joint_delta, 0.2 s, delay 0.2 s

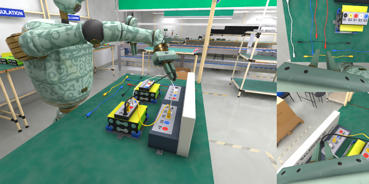R joints 116 -10 -117 45 108 -100 127, 699 -54 231, 53 -46 -71, -65 -76 0, 13. L joints 99 82 -63 132 148 -129 86, 369 344 250, 13 -3 -99, -20 -98 0, 23. Torso joints 266. Base. Camera 752 -695 431, -29 86 -41, 95 32 1

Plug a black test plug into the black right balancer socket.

R408487465491407570531488 L500500500500500501499500 B500500500
